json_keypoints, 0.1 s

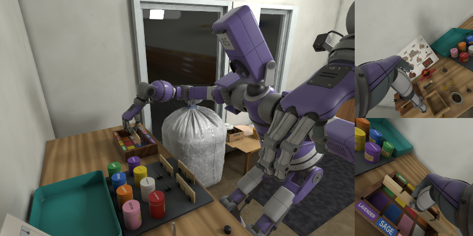R 571 -341 101, -2 -7 -100, 96 26 -4, 1, tips 15 37 124, 21 54 125, 4 52 124, -13 49 121. L 436 442 359, 0 0 -100, -100 0 0, 96, tips 15 12 123, 21 -106 124, 4 -106 125, -13 -107 122. Base. Camera 700 628 528, -34 -87 -36, -93 37 -3
{"right": {"points": [572.9, -332.1, 220.6, 560.9, -343.7, 101.3, 580.8, -338.3, 100.5], "thumb": [15.2, 37.3, 124.0], "index": [20.5, 53.9, 125.4], "middle": [3.8, 52.1, 124.3], "ring": [-12.7, 49.3, 121.4]}, "left": {"points": [436.5, 442.0, 479.0, 378.5, 441.9, 359.0, 494.5, 442.0, 359.0], "thumb": [15.0, 12.0, 123.1], "index": [21.1, -105.7, 124.2], "middle": [4.0, -106.2, 125.3], "ring": [-12.5, -106.9, 121.5]}, "base": [0.0, 0.0, 0.000]}

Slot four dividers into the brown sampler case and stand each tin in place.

{"right": {"points": [571.9, -332.3, 217.6, 560.2, -343.7, 98.3, 579.5, -338.5, 97.6], "thumb": [14.7, 47.1, 120.9], "index": [20.1, 46.8, 122.6], "middle": [4.0, 50.3, 123.5], "ring": [-12.4, 47.9, 120.7]}, "left": {"points": [436.0, 441.7, 479.3, 378.0, 441.6, 359.3, 494.0, 441.7, 359.3]}, "base": [-0.1, 0.0, 0.000]}
